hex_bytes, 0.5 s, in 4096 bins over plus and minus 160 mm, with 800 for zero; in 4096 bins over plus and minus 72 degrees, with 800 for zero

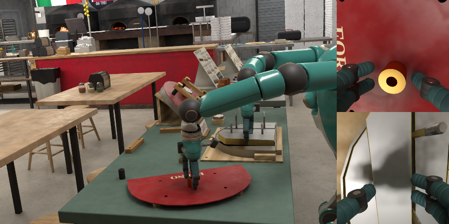R 269 454 1473, 0 99 16, 27 -16 95, 42, tips 0 -29 145, 12 29 147, -12 29 146. L 36 488 1162, -3 98 19, 15 19 -97, 45, tips 0 32 146, 12 -31 147, -12 -31 146. Base. Camera 522, -2 22 97, 100 8 0

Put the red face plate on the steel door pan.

7E67D382D7FD7DF7FBC8D8008008008008008008008008007FE801804800800800A43800800800800800800800800800800800800
